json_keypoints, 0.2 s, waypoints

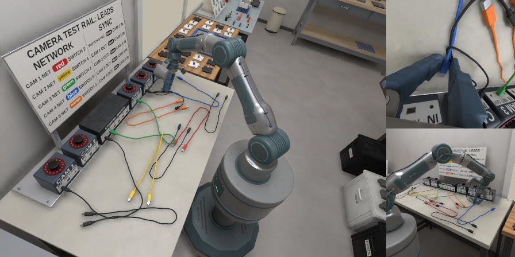R 452 -490 16, 14 31 -94, 38 86 34, 19. Base. Camera 483 512 842, -16 -65 -74, -98 5 17
{"arm": {"points": [435.3, -527.4, 128.6, 444.6, -506.2, 9.3, 459.4, -473.1, 22.5]}, "base": [0.0, 0.0, 0.000]}

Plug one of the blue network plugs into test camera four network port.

{"arm": {"points": [435.3, -529.2, 130.7, 448.1, -500.2, 14.5, 455.7, -483.1, 21.3]}, "base": [0.2, 0.2, 0.000]}
